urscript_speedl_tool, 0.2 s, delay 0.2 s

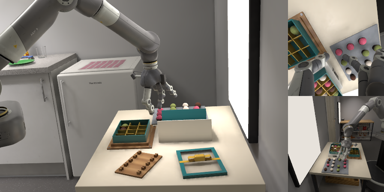R 13 436 1319, 4 100 6, 56 -7 83, 40, tips 0 -33 176, 30 121 161, 0 31 178, -30 124 157. Base. Camera 515, -2 28 96, 100 9 0

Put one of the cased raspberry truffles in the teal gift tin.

speedl(in_tool([-0.003, 0.009, 0.012, 0.00, 0.01, 0.01]), a=5)
rq_move(188)
set_thumb([0.000, 0.000, 0.000])
set_index([0.000, 0.000, 0.000])
set_middle([0.000, 0.000, 0.000])
set_ring([0.000, 0.000, 0.000])
set_base([0.000, 0.000, 0.00])
